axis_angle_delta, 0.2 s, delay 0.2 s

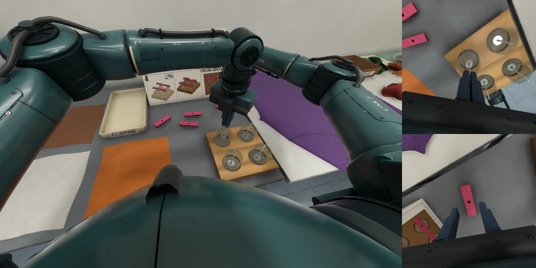R 592 -235 63, 0 0 -100, -98 20 0, 40. L 377 -154 135, 1 0 -100, -71 -70 0, 2. Base. Head -12 52. Camera 103 -15 447, 61 -12 -78, -20 -98 0

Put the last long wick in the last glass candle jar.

right position: 0.0 0.0 0.0
left position: 0.0 0.0 -1.6; rotation: -0.99 0.14 0.00 0.2; gripper: 0.4
base: 0.0 0.0 0.0
head: 0.1 0.0
